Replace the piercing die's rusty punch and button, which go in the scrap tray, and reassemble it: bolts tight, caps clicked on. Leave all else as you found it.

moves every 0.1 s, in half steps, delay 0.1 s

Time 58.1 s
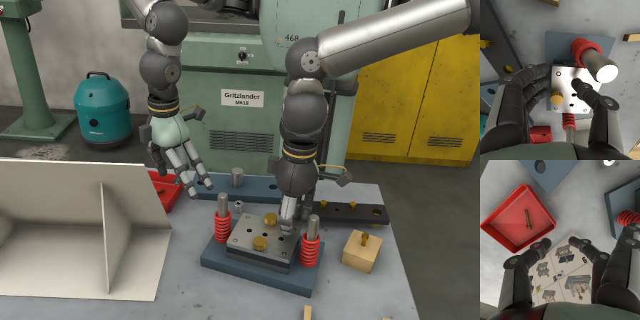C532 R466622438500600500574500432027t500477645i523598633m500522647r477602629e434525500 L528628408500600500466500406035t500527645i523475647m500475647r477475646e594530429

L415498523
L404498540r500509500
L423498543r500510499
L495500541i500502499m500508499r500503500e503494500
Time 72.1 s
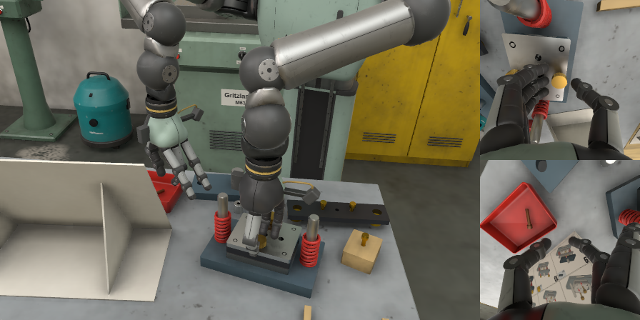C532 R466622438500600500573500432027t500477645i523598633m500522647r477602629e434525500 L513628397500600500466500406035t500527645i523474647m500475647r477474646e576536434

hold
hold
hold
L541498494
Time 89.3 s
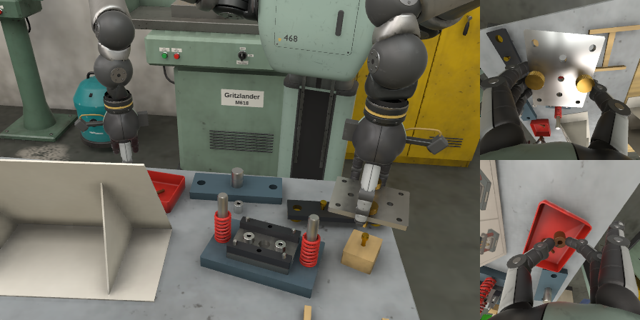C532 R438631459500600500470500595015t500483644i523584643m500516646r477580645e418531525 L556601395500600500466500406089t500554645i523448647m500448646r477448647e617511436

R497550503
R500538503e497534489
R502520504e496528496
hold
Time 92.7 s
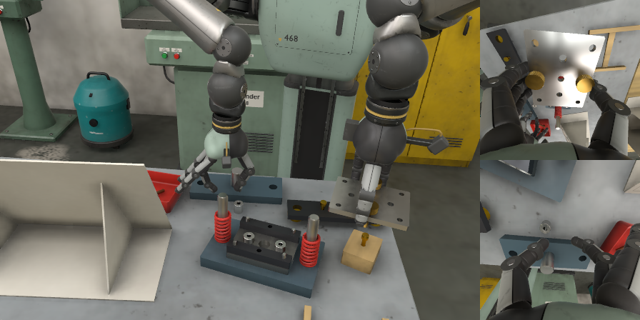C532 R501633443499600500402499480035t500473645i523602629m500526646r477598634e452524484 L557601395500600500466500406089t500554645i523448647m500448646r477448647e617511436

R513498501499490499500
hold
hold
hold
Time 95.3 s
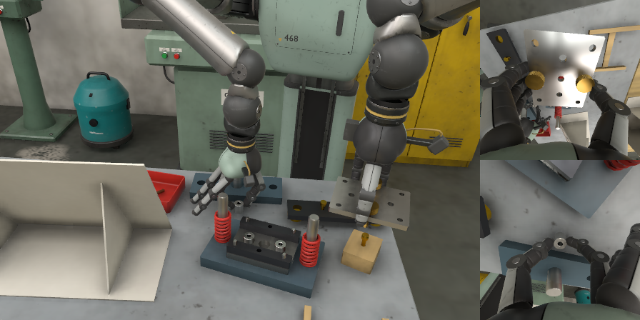C532 R504643442500600500404500472019t500480645i523602630m500517646r477597634e454531480 L557601395500600500466500406089t500554645i523448647m500448646r477448647e617511436

Rt500515494i500494505m500478490r500497502
R500496503i500494505m500480491r500495504
R499490504t500515494i500494505m500479491r500493505
R499478504t500514495i500493505r500493505
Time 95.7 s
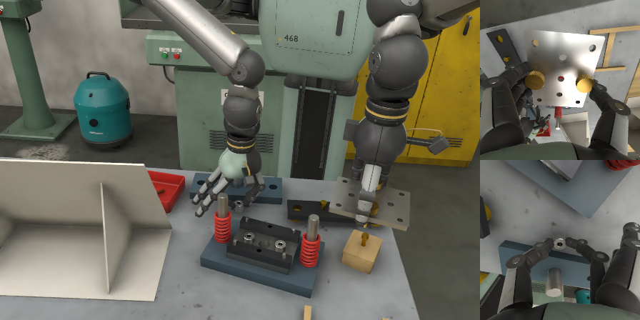C532 R504643442500600500404500472015t500482644i523595636m500515645r477593637e454531480 L556601395500600500466500406089t500554645i523448647m500448646r477448647e617511436

R500458503i500493504
R500436503i500493504r500496503
R500410503i500493504r500497502
R500394503i500493504r500498501
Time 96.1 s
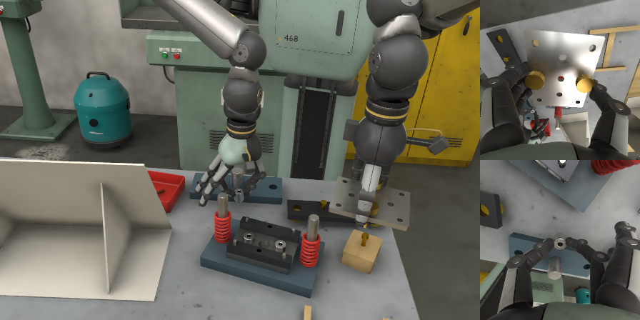C532 R504629442500600500404500471015t500482644i523586641m500515645r477588641e452523484 L556601395500600500466500406089t500554645i523448647m500448646r477448647e617511436

R502388504i500493504r500501499
R502388504r500500499e506436532
R500386503501504499500i500497501r500498501e512438532
R501396499501518499500r500496502e520434532
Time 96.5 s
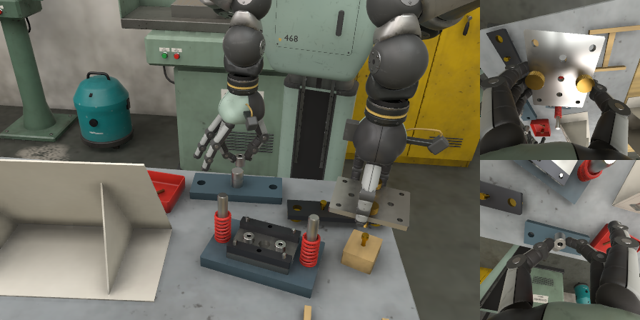C532 R504605442500600500404500472015t500482644i523579645m500515645r477586641e452509492 L557601395500600500466500406089t500554645i523448647m500448646r477448647e617511436

R504420490500546500500i500499500r500494503e528450517
R508450483501570501500e530472500
R509482478501582501500e529490489
R507504477499584501500i500499500r500497501e520506481
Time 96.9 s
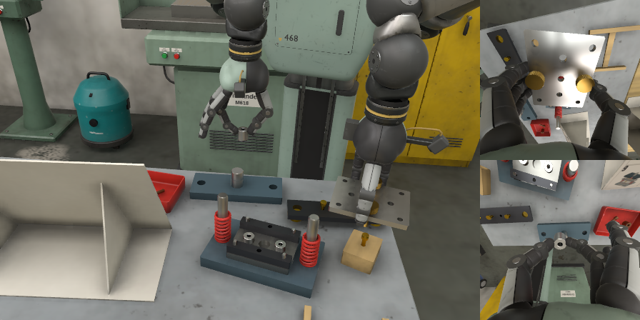C532 R506594438500600501402500518015t500482644i523578645m500515645r477581644e458501494 L557601395500600500466500406089t500554645i523448647m500448646r477448647e617511436

R506510478499586501500e511520475
R507510480499586501500e519512479
R507510480497586500500e522508482
R509508481497584500500e514518478
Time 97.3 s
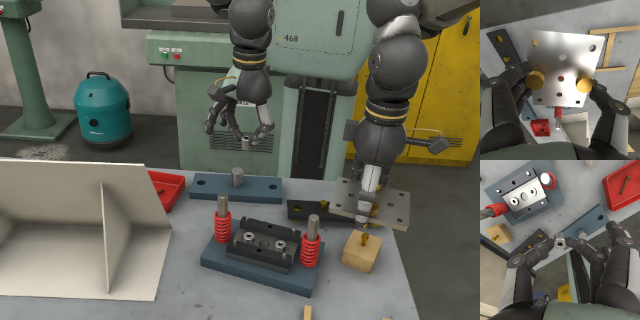C532 R507597433500600500432500573015t500482644i523577645m500515645r477578645e461503490 L556602395500600500466500406089t500554645i523448647m500448646r477448647e617511436

R509510481497586500500e514522475
R507510480497586500500e520512481
R506510478500586500500e522514479
R509508478500586500500e522516479
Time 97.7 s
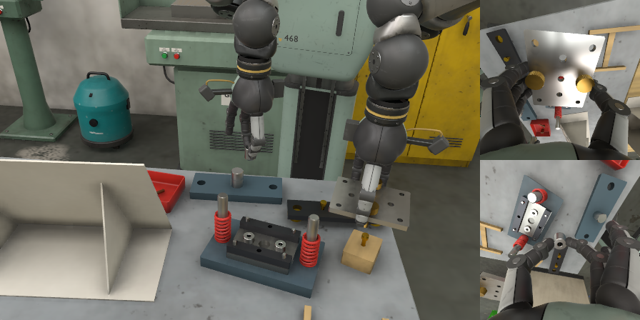C532 R509599428500600500491500600015t500482644i523577645m500515645r477578645e465507486 L557601395500600500466500406089t500554645i523448647m500448646r477448647e617511436

R510508480497584500500e522510482
R507508480497586500500e519514482
R507510480497586500500e520516481
R507510480500586500500e523516480
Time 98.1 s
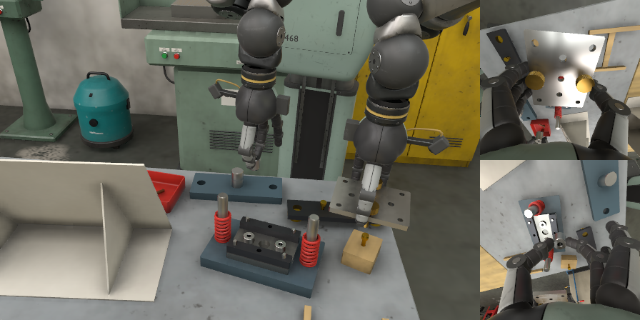C532 R511602423500600500552500585015t500482644i523577645m500515645r477578645e469509482 L557601395500600500466500406089t500554645i523448647m500448646r477448647e617511436

R507508480499586499500e522520479
R507510480497586500500e522518482
R507510480499584501500e525518482
R507508480499586501500e527516482
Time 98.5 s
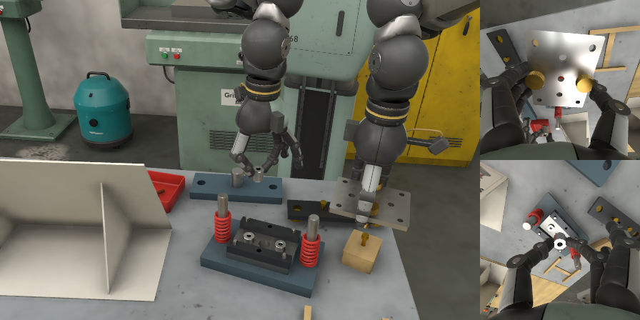C532 R513604417500600500593500537015t500482644i523577645m500515645r477578645e473512479 L557601395500600500466500406089t500554645i523448647m500448646r477448647e617511436

R507508480497586500500e525516485
R507508480497586500500e523520483
R507508480499586499500e526518483
R507510480499586499500e526520483
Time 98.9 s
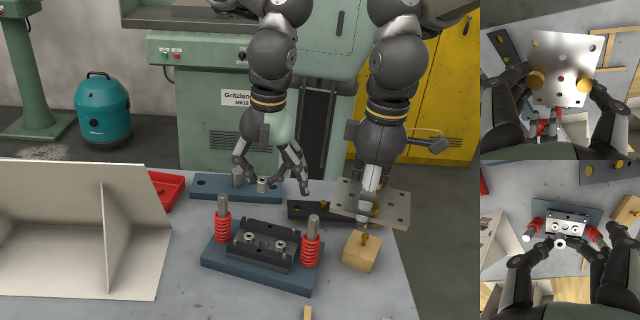C532 R515607412500600500596500473015t500482644i523577645m500515645r477578645e478515475 L557601395500600500466500406089t500555645i523448647m500448646r477448647e617511436

R506512481499586499500e528518484
R506520481497582500500e527526482
R505548483497572500500e521550473
R505576488499554499500e514564472
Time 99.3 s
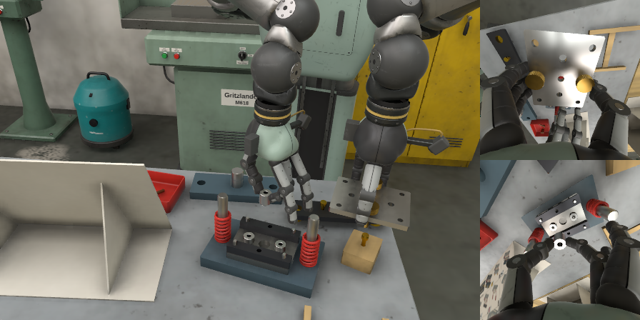C532 R517613407500600500564500423015t500482644i523577645m500515645r477578645e482521472 L557601395500600500466500406089t500554645i523448647m500448646r477448647e617511436

R501582496499530499500
R499564501
R499532504
R500506506
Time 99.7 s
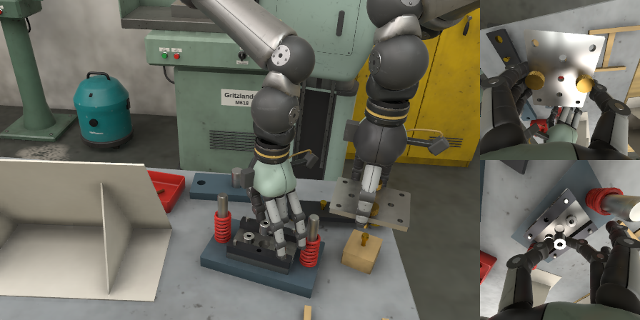C532 R517627406500600500553500415015t500482644i523577645m500515645r477578645e482531469 L556602394500600500466500406089t500555645i523448647m500448646r477448647e617511436

hold
R499496504500500500500
hold
hold
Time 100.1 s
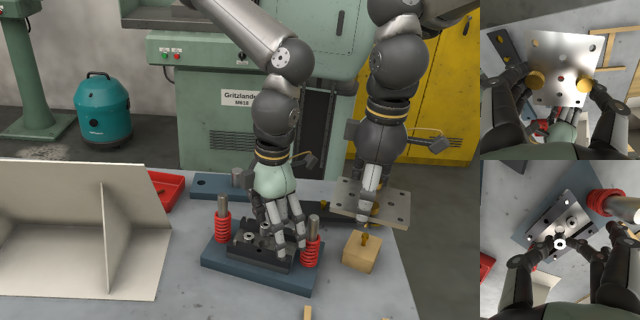C532 R517627406500600500553500415015t500482644i523577645m500515645r477578645e482531469 L557601395500600500466500406089t500554645i523448647m500448646r477448647e617511436

R499498504
hold
R499498507
hold
hold
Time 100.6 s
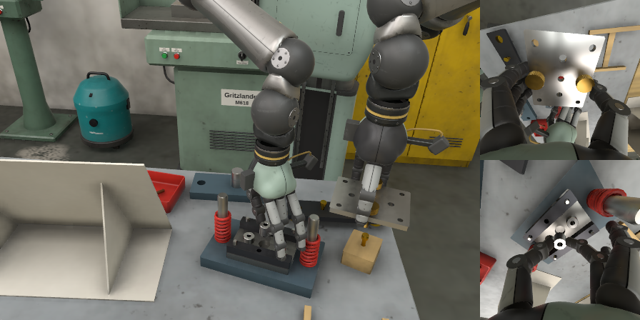C532 R517627406500600500553500415015t500482644i523577645m500515645r477578645e482531469 L557601395500600500466500406089t500554645i523448647m500448646r477448647e617511436

hold
R499498504499500501500
R499500504
R500502503496500502500
R500502503
